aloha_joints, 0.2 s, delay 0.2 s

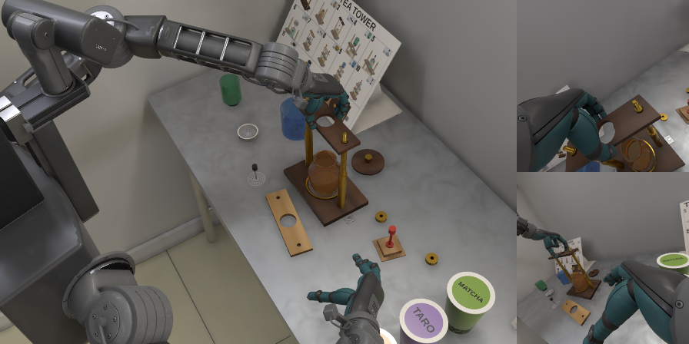R joints 126 124 -131 126 -66 45 -166, 391 -351 1003, 7 82 -57, 100 -9 0, 96, tips 15 -12 123, 21 106 124, 4 106 125, -13 107 122. L joints 105 5 -104 70 -102 61 -122, 645 -88 1061, 0 0 -100, -97 24 0, 51, tips 15 -13 124, 24 -79 125, 6 -79 125, -10 -44 56. Torso joints 331. Base. Camera -23 -696 2010, 38 50 -78, 73 -68 -8
[1.836, 0.092, -1.810, 1.224, -1.788, 1.067, -2.131, 0.53, 0.015, -0.013, 0.124, 0.024, -0.079, 0.125, 0.006, -0.079, 0.125, -0.010, -0.044, 0.056, 2.201, 2.168, -2.284, 2.194, -1.156, 0.791, -2.891, 1.00, 0.015, -0.012, 0.123, 0.021, 0.106, 0.124, 0.004, 0.106, 0.125, -0.013, 0.107, 0.122, 0.331, 0.000, 0.000, 0.000]

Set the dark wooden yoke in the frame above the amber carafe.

[1.794, 0.086, -1.848, 1.234, -1.840, 1.027, -2.088, 0.37, 0.017, -0.036, 0.120, 0.023, -0.068, 0.123, 0.006, -0.069, 0.122, -0.010, -0.044, 0.056, 2.201, 2.167, -2.284, 2.193, -1.156, 0.791, -2.890, 1.00, 0.015, -0.012, 0.123, 0.021, 0.106, 0.124, 0.004, 0.106, 0.125, -0.013, 0.107, 0.122, 0.331, 0.000, 0.000, 0.000]
